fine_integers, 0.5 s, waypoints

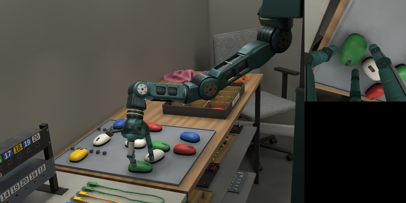R 307 563 56, 4 -9 -100, 39 -91 10, 71, tips 0 -47 152, 36 21 164, -38 22 164. Base. Camera -640 1422 701, 67 -67 -32, -72 -69 -7
30669,56331,5557,29837,6122,321,7147,0,-4657,15241,3615,2087,16400,-3793,2190,16408,0,0,0

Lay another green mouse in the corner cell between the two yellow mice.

30687,56348,3110,29844,6116,319,7121,0,-4615,15200,3577,2081,16400,-3890,2088,16408,9,0,-4
